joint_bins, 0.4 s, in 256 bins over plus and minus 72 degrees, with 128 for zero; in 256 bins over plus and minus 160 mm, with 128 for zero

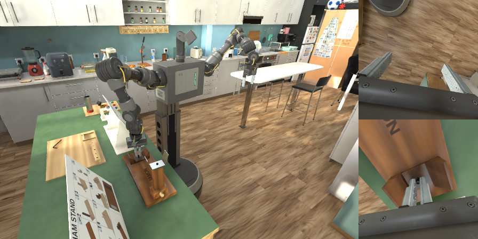R joints -41 127 -21 129 -19 -10 -31, 282 -501 919, 0 1 -100, -33 -94 -1, 9. L joints -4 129 12 129 -67 33 142, 344 454 1190, 0 0 -100, 0 100 0, 110. Torso joints 794. Base. Camera 1117 -860 1638, -68 55 -48, 62 78 1

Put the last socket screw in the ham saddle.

125 127 130 127 128 127 128 1 128 128 128 128 128 128 128 255 128 128 128 128
